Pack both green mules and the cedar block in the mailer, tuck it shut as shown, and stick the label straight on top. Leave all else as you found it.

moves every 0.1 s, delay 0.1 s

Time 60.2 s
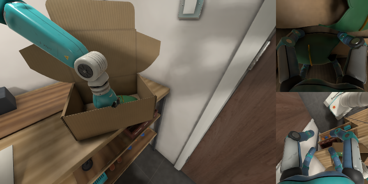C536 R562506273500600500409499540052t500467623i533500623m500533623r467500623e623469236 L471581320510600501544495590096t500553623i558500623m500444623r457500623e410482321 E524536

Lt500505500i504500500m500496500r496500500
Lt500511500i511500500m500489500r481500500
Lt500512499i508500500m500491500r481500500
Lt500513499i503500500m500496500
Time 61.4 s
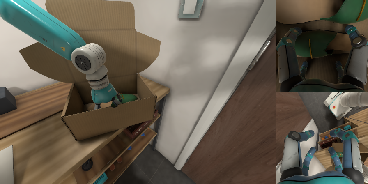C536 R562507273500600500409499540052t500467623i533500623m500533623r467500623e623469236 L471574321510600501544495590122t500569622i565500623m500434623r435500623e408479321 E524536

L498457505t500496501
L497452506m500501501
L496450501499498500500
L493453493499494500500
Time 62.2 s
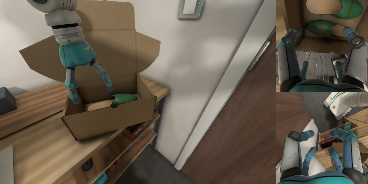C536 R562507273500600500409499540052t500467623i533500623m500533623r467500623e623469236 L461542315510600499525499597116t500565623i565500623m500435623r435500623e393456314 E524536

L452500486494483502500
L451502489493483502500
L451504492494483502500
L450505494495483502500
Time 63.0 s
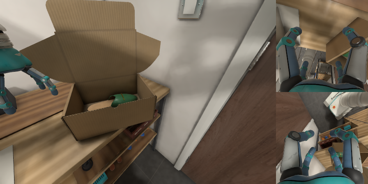C536 R562507273500600500409499540052t500467623i533500623m500533623r467500623e623469236 L417546307507599488473514595116t500565623i565500623m500435623r435500623e366450284 E524536

L448505497502482504500
L449505497503483504500
L450505498503483503500
L450505498504483503500e495495476
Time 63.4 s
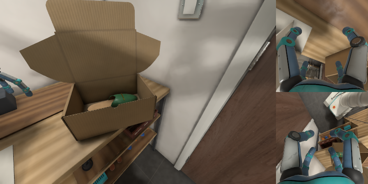C536 R562507273500600500409499540052t500467623i533500623m500533623r467500623e623469237 L398548306505600492451510586116t500565623i565500623m500435623r435500623e361446270 E524536

L449505498504483503500e496496478
L449504498504482503500e498496483
L450503497503482503500e499496487
L453502497502484502500e499498490
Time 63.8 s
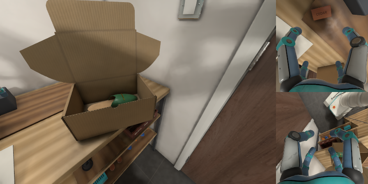C536 R562507273500600500409499540052t500467623i533500623m500533623r467500623e623469237 L375551305502600498429503570116t500565623i565500623m500435623r435500623e359443261 E524536

L461501497501488501500e499500493
L471500497501492501500
L485499498501496501500
L495499499
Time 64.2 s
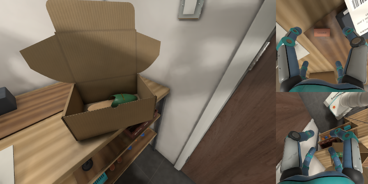C536 R562507273500600500408499540052t500467623i533500623m500533623r467500623e623469236 L357552304500600501416500555116t500565623i565500623m500435623r435500623e359443257 E524536

hold
hold
L501510496t500496500i497500500m500503500r503500500
L501521493499500500500t500488500i489500500m500511500r511500500
L501529492i489500500m500511500r511500500e503507529
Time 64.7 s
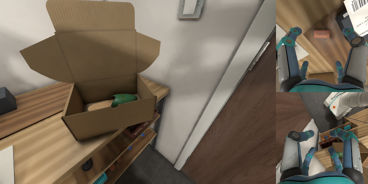C536 R562507273500600500409499540052t500467623i533500623m500533623r467500623e623469237 L357554303500600501416500555115t500564623i564500624m500436623r436500623e359443258 E524536

L501533493t500491500i490500500m500510500r510500500e505510535
L501535494i496500500m500504500r504500500e505517536
L501535498t500503501e505522533
L500531501t500500501i491500500m500509500r509500500e504523527
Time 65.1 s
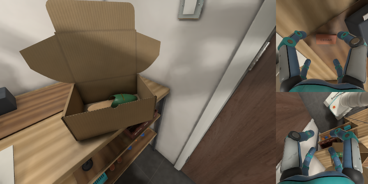C536 R562507273500600500409499540052t500467623i533500623m500533623r467500623e623469236 L357569300500600500416500555092t500553623i553500624m500447623r447500623e361448272 E524536

L499525503500499500500t500499500i498500500m500502500r502500500
L499519505i497500500m500503500r503500500
L500514508i503500500m500497500r497500500
L499507505t500499500
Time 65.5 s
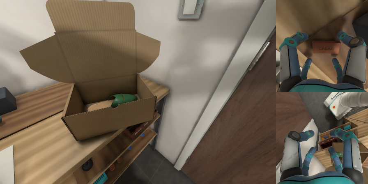C536 R562507273500600500409499540052t500467623i533500623m500533623r467500623e623469236 L357580302500600500416500554088t500552624i549500624m500451624r451500624e362458282 E524536

L499501501
hold
hold
Lt500495500i496500500m500504500r504500500
hold
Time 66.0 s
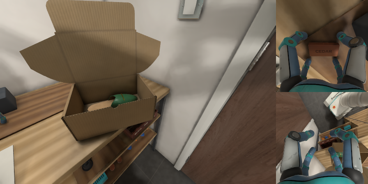C536 R562507273500600500409499540052t500467623i533500623m500533623r467500623e623469236 L357582303500600500416500554089t500552624i551500624m500449624r449500624e363460283 E524536

hold
Lt500498500i496500500m500504500r504500500
Lt500498500i496500500m500504500r504500500
Li496500500m500504500r504500500
